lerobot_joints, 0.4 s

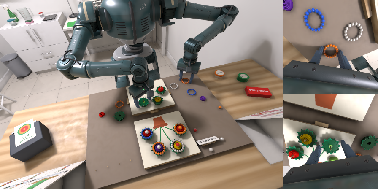R joints 75 21 -82 93 -104 93 45, 453 -41 54, 0 0 -100, 45 -90 0, 65. L joints 76 64 -93 127 -104 82 21, 346 239 28, 0 0 -100, -68 -73 0, 48. Torso joints 368. Base. Camera 875 -102 568, -67 9 -74, 23 97 -9
{"right_j1.pos": 75.2, "right_j2.pos": 20.5, "right_j3.pos": -82.2, "right_j4.pos": 93.1, "right_j5.pos": -103.7, "right_j6.pos": 92.9, "right_j7.pos": 44.8, "right_grip.pos": 59, "left_j1.pos": 75.9, "left_j2.pos": 63.7, "left_j3.pos": -92.6, "left_j4.pos": 127.0, "left_j5.pos": -104.3, "left_j6.pos": 81.5, "left_j7.pos": 21.3, "left_grip.pos": 43, "t1.pos": 367.8, "forward.pos": 0.0, "left.pos": 0.0, "turn_left.pos": 0.0}

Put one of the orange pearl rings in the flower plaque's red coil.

{"right_j1.pos": 78.4, "right_j2.pos": 22.7, "right_j3.pos": -79.6, "right_j4.pos": 94.7, "right_j5.pos": -100.2, "right_j6.pos": 96.3, "right_j7.pos": 44.4, "right_grip.pos": 59, "left_j1.pos": 79.7, "left_j2.pos": 60.3, "left_j3.pos": -89.2, "left_j4.pos": 127.5, "left_j5.pos": -99.1, "left_j6.pos": 86.5, "left_j7.pos": 25.2, "left_grip.pos": 38, "t1.pos": 367.8, "forward.pos": -0.1, "left.pos": 0.1, "turn_left.pos": 0.0}
